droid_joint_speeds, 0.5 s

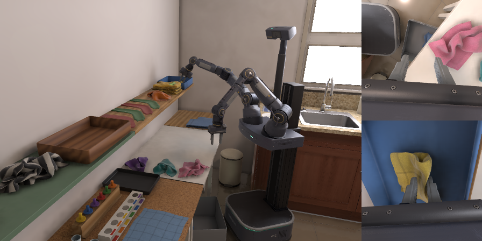R joints -112 -44 -97 44 -74 81 -84, 505 -676 1209, 41 -26 -87, -74 46 -49, 17. L joints -51 61 -56 99 38 48 -106, 473 103 942, 0 0 -100, 100 0 0, 49. Torso joints 592. Base. Camera 1161 1620 1670, -26 -91 -33, -96 27 1

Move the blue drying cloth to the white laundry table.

[0.01, 0.06, 0.03, -0.01, 0.03, 0.06, 0.00, 0.82, 0.00, 0.00, 0.00, 0.00, 0.00, 0.00, 0.00, 0.56, 0.000, 0.000, 0.000, 0.000]
